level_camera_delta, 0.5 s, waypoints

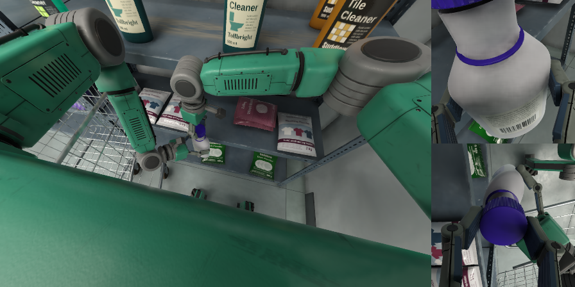R -62 442 293, 0 100 -1, -46 -1 -89, 46. L -58 546 298, 81 35 48, 51 0 -86, 87. Base. Camera 640, 0 88 47, 100 0 0

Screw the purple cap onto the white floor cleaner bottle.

R499526500500500500490 L499500500500500500490 B500500500
